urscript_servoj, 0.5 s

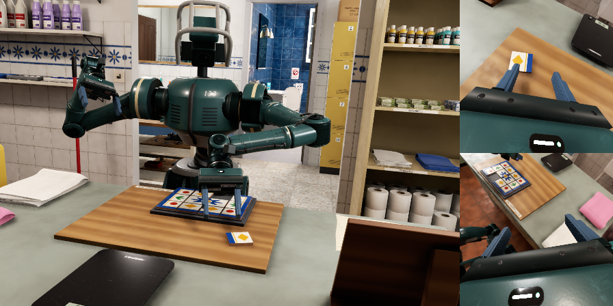R joints 10 64 44 144 -71 92 -11, 302 -255 251, 57 54 -62, 80 -52 29, 110. L joints 84 46 -96 107 -152 79 91, 592 239 62, 76 27 -59, 33 -94 -2, 66. Torso joints 341. Base. Camera 1425 441 413, -95 -22 -23, -23 97 5
servoj([0.1772, 1.1166, 0.7730, 2.5088, -1.2328, 1.6032, -0.1835]) # right
rq_move(0) # right
servoj([1.4642, 0.7947, -1.6688, 1.8758, -2.6492, 1.3801, 1.5904]) # left
rq_move(102) # left
set_torso([0.341])
set_base([0.000, 0.000, 0.0000])

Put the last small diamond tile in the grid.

servoj([0.1785, 1.1195, 0.7723, 2.5081, -1.2317, 1.6023, -0.1826]) # right
servoj([1.4439, 0.8323, -1.6579, 1.7639, -2.6541, 1.3128, 1.5886]) # left
